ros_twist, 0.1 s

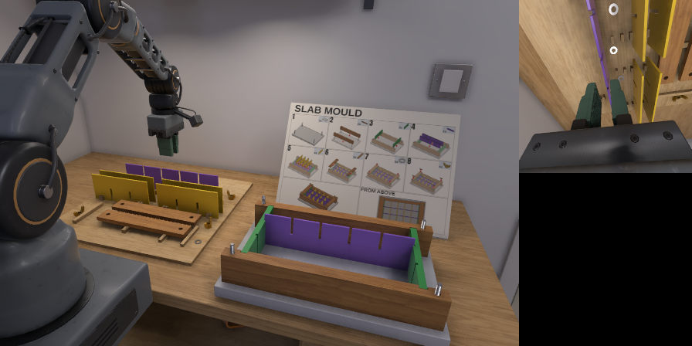R 594 102 142, 0 0 -100, -100 -1 0, 16. Base. Camera -201 -400 463, 88 27 -39, 30 -96 1

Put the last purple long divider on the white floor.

twist: {linear: {x: -0.007, y: 0.005, z: -0.007}, angular: {x: 0.00, y: 0.00, z: 0.00}}
gripper: {position: 0.016}
cmd_vel: {linear: {x: 0.000, y: 0.000}, angular: {z: 0.00}}
